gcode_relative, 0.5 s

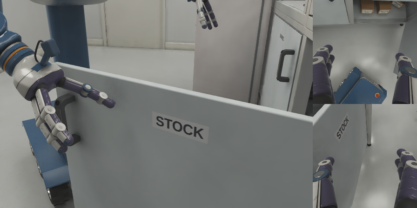R 792 -217 647, 61 51 -61, 62 -78 -4, 126, tips 0 -75 146, 12 74 147, -12 74 147. L 449 357 726, 41 15 -90, 59 -79 14, 126, tips 0 75 145, 12 -74 147, -12 -74 147. Camera 1240 -347 874, -78 48 -40, 52 85 -1

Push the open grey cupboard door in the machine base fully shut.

T1 G91 G1 X-9.7 Y23.7 Z-0.2 A0.0 B0.1 C0.5 S126.1
